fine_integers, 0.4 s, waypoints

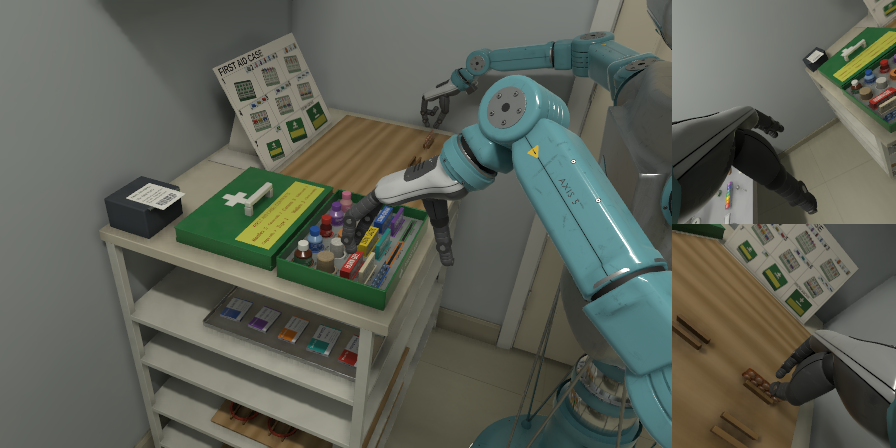R 476 -635 77, 0 0 -100, 99 -15 0, 2, tips 15 35 124, 16 59 126, 6 43 74. L 441 321 293, 0 0 -100, -100 0 0, 96, tips 15 12 123, 21 -106 124, 4 -106 125. Base. Camera 396 864 680, 19 -81 -55, -97 -26 4
47631,-63546,7676,23827,20464,19,160,1531,3454,12394,1620,5878,12567,638,4349,7399,44085,32070,29299,-22215,22213,0,9600,1521,1198,12310,2118,-10567,12424,410,-10621,12529,0,0,0

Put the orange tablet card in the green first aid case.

47612,-63686,6763,23834,20446,-3,400,1531,3154,12494,1520,6178,12567,637,4357,7362,44101,32080,29289,-22217,22207,-1,9600,1521,1198,12310,2118,-10567,12424,410,-10621,12529,23,-24,-2
